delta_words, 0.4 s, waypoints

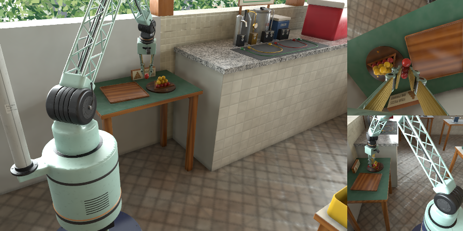R -163 672 1823, -4 98 21, -100 -2 -7, 26. Base. Camera 1539, 2 48 88, 100 -3 0

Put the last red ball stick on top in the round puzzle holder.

R right 45 away 60 tipnear 16 ccw 19 tipright 7 close 26 B500500500
